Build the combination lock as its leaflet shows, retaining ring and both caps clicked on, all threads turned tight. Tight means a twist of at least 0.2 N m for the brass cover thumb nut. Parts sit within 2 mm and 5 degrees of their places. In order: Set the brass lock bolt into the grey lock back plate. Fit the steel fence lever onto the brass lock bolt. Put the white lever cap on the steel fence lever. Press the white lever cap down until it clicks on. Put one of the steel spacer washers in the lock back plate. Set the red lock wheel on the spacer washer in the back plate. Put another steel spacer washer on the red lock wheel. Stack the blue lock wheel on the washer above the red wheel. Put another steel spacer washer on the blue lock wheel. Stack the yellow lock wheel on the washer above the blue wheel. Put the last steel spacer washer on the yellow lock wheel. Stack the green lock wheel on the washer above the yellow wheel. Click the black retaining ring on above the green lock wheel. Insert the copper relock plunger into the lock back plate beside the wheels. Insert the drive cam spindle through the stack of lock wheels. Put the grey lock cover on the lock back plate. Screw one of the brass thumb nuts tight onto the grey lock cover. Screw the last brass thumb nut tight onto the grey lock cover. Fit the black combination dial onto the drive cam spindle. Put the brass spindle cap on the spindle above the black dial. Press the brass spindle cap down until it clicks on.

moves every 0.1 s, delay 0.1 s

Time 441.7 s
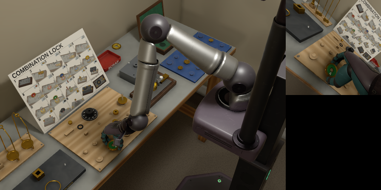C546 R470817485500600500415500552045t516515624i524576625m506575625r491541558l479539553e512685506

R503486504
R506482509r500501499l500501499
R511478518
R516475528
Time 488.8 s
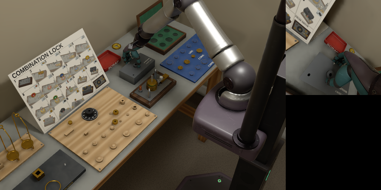C546 R489810606516598489420520557056t515512625i521583625m504583625r487582622l472578609e542686556

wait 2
R501496499
R501492499
R501485499
R500477500
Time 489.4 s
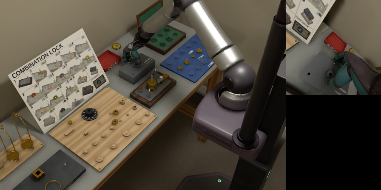C546 R489809606516598488420520557056t516512625i520583625m504583626r487582622l472578609e543686555

R501469499t500535491m501487497r500495499
R502462497
R506459490
R509457483
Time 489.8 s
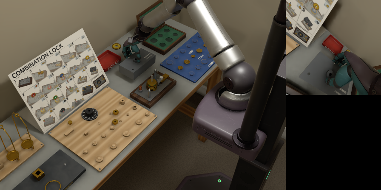C546 R489799606516598488420520557056t516512624i520583625m504583626r487582621l472578609e544680552

R515457474499501500500
R519457466
R524459459e517458462
R526463453500501499500e518459459
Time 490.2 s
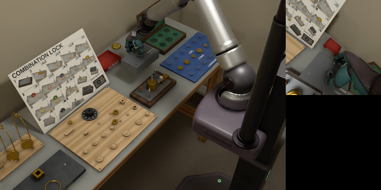C546 R494785597516598488421520558056t516512624i520583625m504583626r487582621l472578609e549668544

R528470450500501499500e520463459
R529477450500502499500e521468462
R527488455t499535492e518477470
R523498462499501500500e513485480
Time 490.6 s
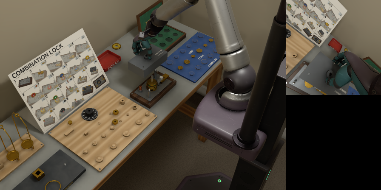C546 R503776581516598488422520559056t516512624i520583625m504583626r487582621l472578609e556654531

R516509473
R510518484
R505524492
R503527497
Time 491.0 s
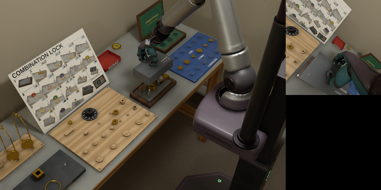C546 R508779573515598487422520560056t515512624i520583625m504583626r487582621l472578609e560651527

R502526498
R501522499
R501516499
R501511500
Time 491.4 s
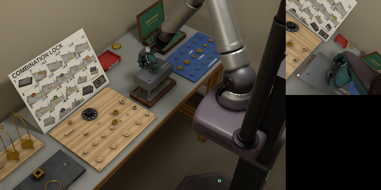C546 R508788572516598487422520559056t515512624i520583625m504583626r487582621l472578609e558655534

hold
R501502500
hold
hold
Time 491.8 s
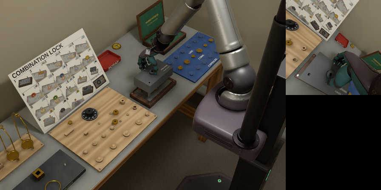C546 R509790572516598487422520560056t515512624i520583625m504583626r487582621l472578609e557657536

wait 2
R501499499501500499500
R501499499502500499500
R501500499502499499500
R501502499502499499500
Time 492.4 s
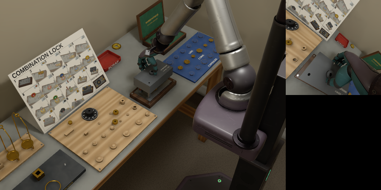C546 R508791572516598488422520560056t515512624i520583625m504583626r487582621l472578609e556657536

R501505499
R501509499
R501512500
R501515500
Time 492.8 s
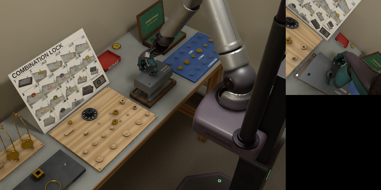C546 R508793572517598490422520559056t515512624i520583625m504583626r487582621l472578609e555658536

R501517500
R501517500t499535492i501479497
R501515499
R501510499
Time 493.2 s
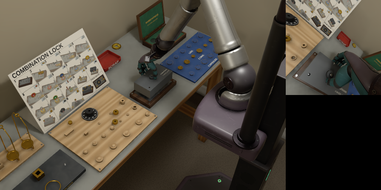C546 R508798572517598490422520559056t515512624i521583625m504583626r487582621l472578609e553662541

R501506500
R501502500
hold
hold
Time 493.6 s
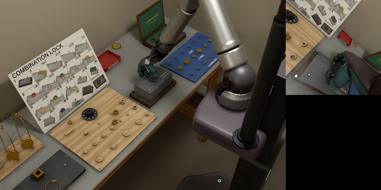C546 R509802572517598490422520559056t514512624i522583626m504583626r487582621l472578609e553665543

R501499500t500527495i499484498m500490498r500496500
Rt500509500i500495500m500497500r500499500
Rt500499500i500501500m500501500r500501500l500501500
Rt500497500i500503500m500503500r500503500l500504500
R501499499t500496500i500505500m500505500r500505500l500506500
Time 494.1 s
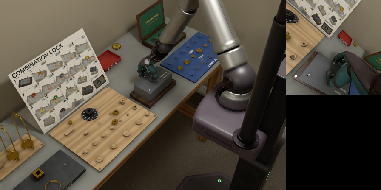C546 R509802572517598490422520559060t515509625i522584626m504584626r487583621l472579609e552665543

Rt500493500i500507500m500506500r500506500l500509500
R501499499t500496500i500503500m500502500r500503500
R501495500t500500499i499498500m500499500
R501490500t500502500l500501500
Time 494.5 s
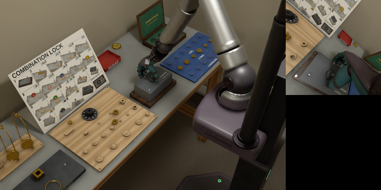C546 R509802572517598490422520559071t515504625i522590626m504589626r487589622l472589609e552665543

R501481499
R501475499m500499499
R501476499
R501481499
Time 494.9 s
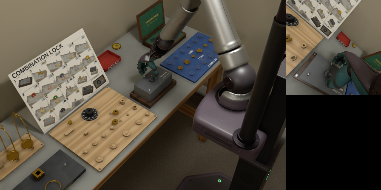C546 R508796572517598490422520559066t515506625i521587626m504587625r487589622l472589609e554661539

R501488499
hold
hold
hold
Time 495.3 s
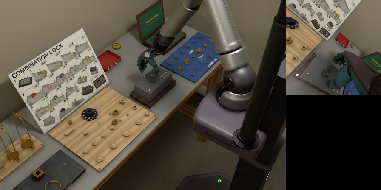C546 R509792572517598490422520559066t515506625i521587626m504587625r487589622l472589609e555658536

hold
Ri500501500
Rt500496500i501506500m500503500r500492499l501500500
Rt500490500i502509501m501510501r501470489l503482501
Rt500485499i502514499m502515501r502455466l506457488
Rt500487498i502509499m502515500r503465451l506453463
Ri501508498r501485461l503475453
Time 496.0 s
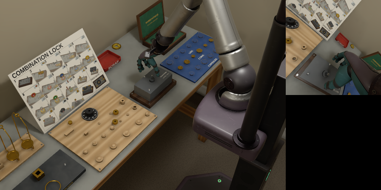C546 R509792572517598490422520559087t515495625i523598626m505597626r488555607l476564609e555658535

Rl500495467
Rr500500495l500502486
Rr501500498
hold
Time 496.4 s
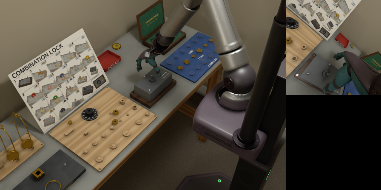C546 R509792572517598490422520559096t515488623i524606624m506606625r489540568l478539561e555658535

R500500499t500513501i500488501m500492500r500500499
R498501497501501501500t500517502i500484502m500488500
R494502492501502501500t500515501i500487500m500488500
R488505484502504502500t500512500i500489500m500488500
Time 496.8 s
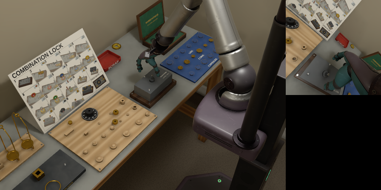C546 R508792572517598490422519559082t515499624i524594626m506598625r490540566l479539560e554658535

R480508476502505502500t500511500i500489500m500488500
R472511467504507503500t500512500i500488500m500488500
R466513460504509504500t500511500i500488500m500488500
R463515455505510505500i500495500m500489500
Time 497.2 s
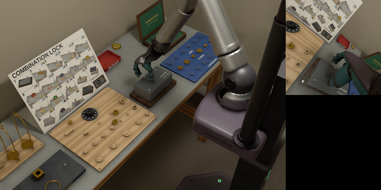C546 R502794565514599491425516564052t515514625i524580626m506583626r490540566l479539560e547659531

R462515454505511505500t500502500i500496500m500495500e453515455
R461516453505511505500e454518449
R461516454504511505500t501507499i500494499m500497499r500500498l500500498e457520445
R463516455504510505500t500502500i500499500m500498500r500500499l500500499e461522444
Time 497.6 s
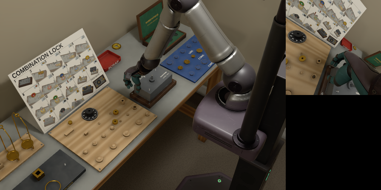C546 R489800550508600495433509574038t515520625i523572626m506574626r490540566l479539560e532663516

R466516459504510505500i500501500e467522448
R472515466503508504500r500500501e474521457
R479513474502506503500
R487510484501504502500t500499500
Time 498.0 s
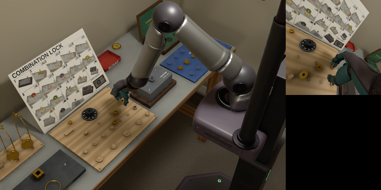C546 R477805536502600499441502581034t515523625i524571625m506572625r490540566l478539559e520670499

R494506491
R498503497
hold
hold
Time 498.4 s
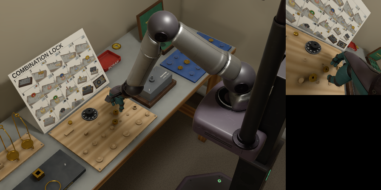C546 R473808532500600500444500583035t515522625i524572625m506572625r490540566l478539559e517674493

hold
R500502500
R498506500
R496512500
R495516501
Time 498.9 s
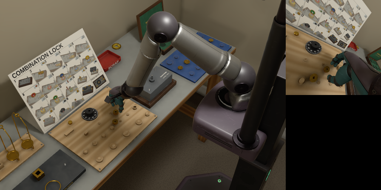C546 R473809531500600500444500583035t515522625i524572625m506572625r490540566l478539559e516675494

R496517501
R497515500
R499511500
R500508500
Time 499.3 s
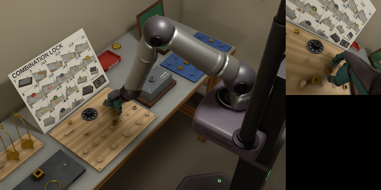C546 R471814532500600500444500583035t515522625i524572625m506572625r490540566l478539559e513679495

hold
hold
hold
hold
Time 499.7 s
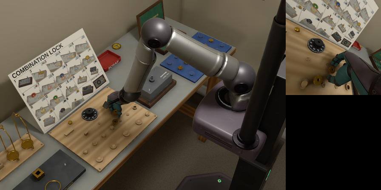C546 R471817532500600500444500583035t515522625i524572625m506572625r490540566l478539559e512681495

Rt500506500i500495500m500495500
hold
Rt500506500i500495500m500494500
Rt500505500i500495500m500494500
Rt500505500i500495500m500494500
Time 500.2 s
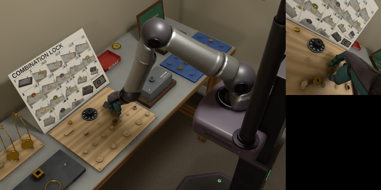C546 R471817532500600500444500583023t515528625i524566625m506566626r490540566l478539559e512681495

Rt500500499i500495500m500499500
Rt500504499i500498500m500498499
Rt501511497i499497499m500495498r500500498l500500499
Rt501515496i499495498m500493497r500500497l501500497
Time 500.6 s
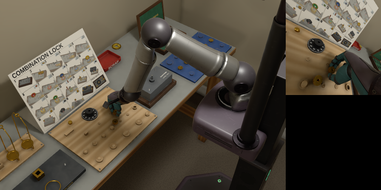C546 R471817532500600500444500583020t515528625i524563626m506564626r490540566l478539559e512681495

Rr500500497
Ri499494498r500500497l501501497
Rr500500497
Rr500500497l500500498
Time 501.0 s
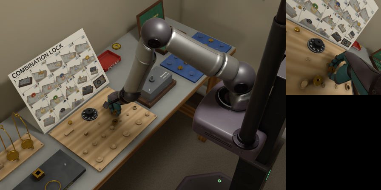C546 R471817532500600500444500583018t515530624i524563625m507563625r490540562l479540556e512681495

Rm499493497r500500497l500500498
hold
Ri499493498r500501498l500501498
hold
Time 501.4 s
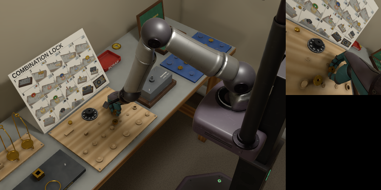C546 R471817532500600500444500583018t515530624i524563625m506563625r490540559l479540553e512681495

R502496500
R504493501500499500500r500501499l500501499
R510488505500496500500
R517483509500493500500
R528478515500488501500r499501499
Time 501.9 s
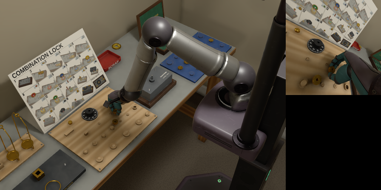C546 R471815532500600500443500582018t515530624i524563625m506563625r490541557l478541551e513680496

R536474519500484501500
R544472523500481501500
R549471524500478500500t501514496r500501499
R551471525499477500500t501515496
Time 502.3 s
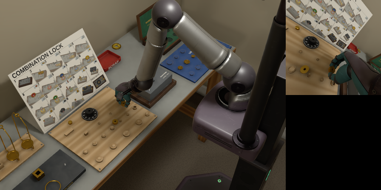C546 R482807538500600500431500572018t515530624i524563625m506563625r490542556l478542551e523670511

R552472526499476500500t501517495i499492497m500492497
R550475525499478500500i499491497
R546480523500480500500
R537487519500484500500
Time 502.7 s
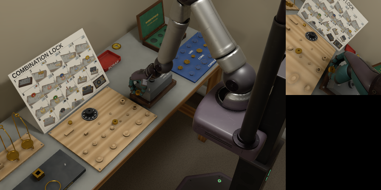C546 R498798547500600500414500552017t515531624i524563625m506563625r490543556l478542551e544661530

R527493514500487500500t502517495
R516499508
R508502504
hold
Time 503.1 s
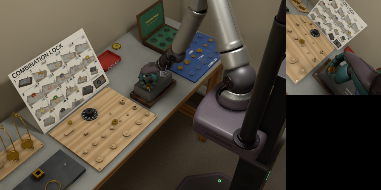C546 R508795552500600500407500537017t515531624i524563625m506563625r490543556l478542551e559659540

hold
hold
R502501499
hold
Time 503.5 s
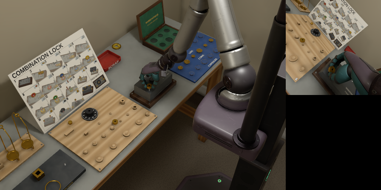C546 R509796553500600500407500536017t515531624i524563625m506563625r490543556l478542551e560660541

R501503500
R501505500
R500507500
R501507500
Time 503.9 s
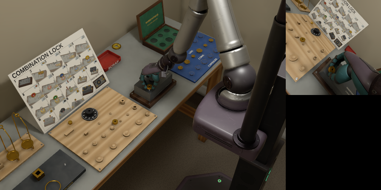C546 R509797553500600500407500536017t515531624i524563625m506563625r490543556l478542551e559660542

R501505500
R501504500
Rt502515496i498492498m500494498
Rt501512497i498493498m500495499
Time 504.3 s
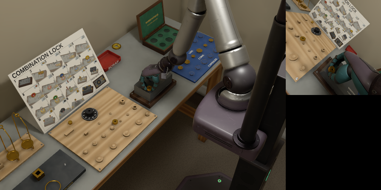C546 R509799553500600500407500536017t515530624i524563625m506562625r490543556l478542551e558662543

Rt501514496m500494498
Rt502516495i498492497
Rt502518494i498491497m500493497
hold
R501500500500508500500
R501500499500522500500
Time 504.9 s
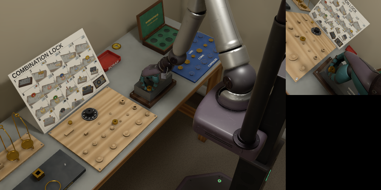C546 R509799553500600500407500536017t515530624i523562625m506562625r490543556l478542551e558662543

R501499499500536500500
R501499499500545500500
R501499499501549500500
R502498500501547500500e457500444
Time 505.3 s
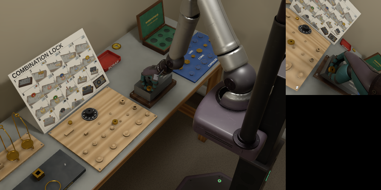C546 R509799553500600499423501564017t515530624i523562625m506562625r490543556l478542551e547661533

R502498500501544500500
R502498500501541500500
R501498500501539500500
R500498500500537500500t501516495i499492497m500494498e481506466
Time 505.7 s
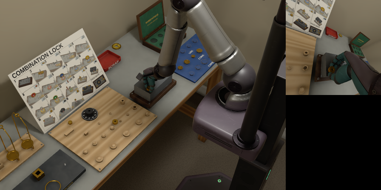C546 R509799553500600500465500594017t515530624i523563625m506562625r490543556l478542551e534661516

R500498500500537500500t501518495i499491498e492505493
R501499500500538500500i499491497e501504517
R501499501500545500500m500493497
R502499500499554500500t504519494
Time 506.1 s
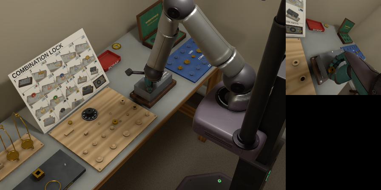C546 R508799553499600501508499600017t513530624i524562625m506562626r490543556l478542551e530663510

R502499500499561500500
R502499499499565500500
R502499500499567500500
R501499500499567500500e500524540
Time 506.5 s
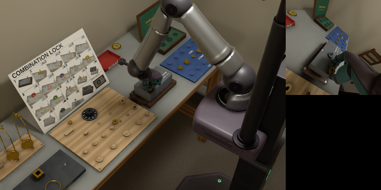C546 R508799553499600501567500575017t513530624i524561625m506562625r490543556l478542551e528667518

R501499500498567500500e512526556
R501499500498566500500e525528570
R502499501499567500500e537531576
R502499501499566500500e547533575
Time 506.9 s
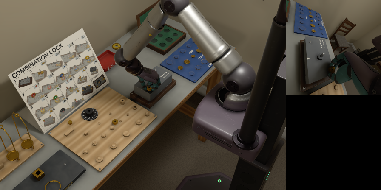C546 R508799553500600501600500507017t514531624i524562625m506563625r490543556l478542551e530675534

R502499501499566500500e557533570
R502499501499566500500e566533564
R502499501500567500500e574535558
R502499500500567501500e581535550
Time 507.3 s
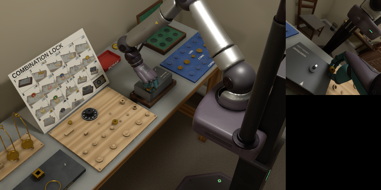C546 R508799553500600500577500436017t514530624i524562625m506562625r490543556l478542551e547686558

R502499500500566501500e587535541
R502499500500566501500t504518494e590535531
R502499500500566501500e591538522
R502499500500567501500e589535512
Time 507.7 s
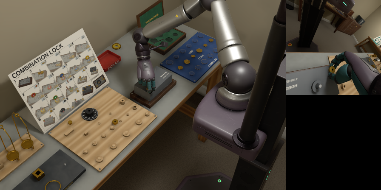C546 R509799553501600501511501401017t514531624i524562625m506563625r490543556l478542551e574697573

R502498500500567501500e577517501
R501498499500567501500
R501499499500566501500e533466484
R501499498501566501500
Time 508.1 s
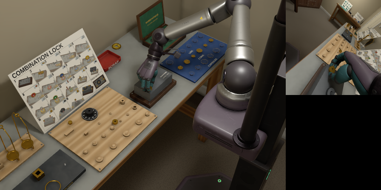C546 R509799553501600500439501421017t514531624i524563625m506564626r490543556l478542551e599703575

R501499498501561501500
R501499498501554501500
R501498499501537502500
R501498500501521502500
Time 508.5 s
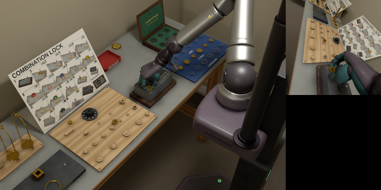C546 R509799553501600499402501480017t515531624i524563625m506563625r490543556l478542551e594682567

R502498500
hold
hold
hold
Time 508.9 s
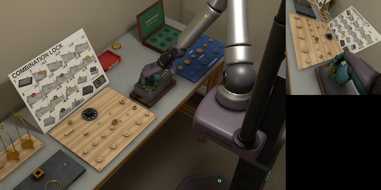C546 R509799553500600499400499499017t515531624i524563625m506563625r490543556l478542551e586674562

Rt502510497i498494498m500495498
Rt500502500i500499500m500499500
Rt500498500i500502500m500502500
Rt500496500i500503500m500504500
